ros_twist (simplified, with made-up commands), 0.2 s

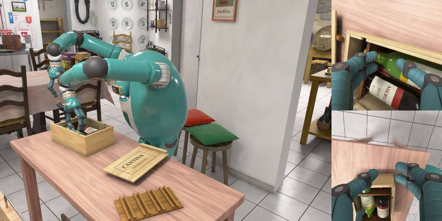R 459 -123 1038, -1 -1 -100, -86 -51 1, 28, tips 0 -23 146, 12 22 146, -12 22 147. L 421 165 940, -7 49 -87, 57 -69 -44, 30, tips 0 24 146, 12 -22 147, -12 -23 146. Base. Camera 576 1388 1441, -43 -84 -33, -90 44 3

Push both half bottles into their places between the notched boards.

right_twist: {linear: {x: 0.000, y: 0.000, z: 0.000}, angular: {x: 0.00, y: 0.00, z: 0.00}}
right_gripper: {position: 0.029}
right_thumb: {thumb_x: 0.000, thumb_y: 0.000, thumb_z: 0.000}
right_index: {index_x: 0.000, index_y: 0.000, index_z: 0.000}
right_middle: {middle_x: 0.000, middle_y: 0.000, middle_z: 0.000}
left_twist: {linear: {x: -0.004, y: 0.007, z: -0.045}, angular: {x: 0.00, y: 0.00, z: 0.00}}
left_gripper: {position: 0.030}
left_thumb: {thumb_x: 0.000, thumb_y: 0.000, thumb_z: 0.000}
left_index: {index_x: 0.000, index_y: 0.000, index_z: 0.000}
left_middle: {middle_x: 0.000, middle_y: 0.000, middle_z: 0.000}
cmd_vel: {linear: {x: 0.000, y: 0.000}, angular: {z: 0.00}}
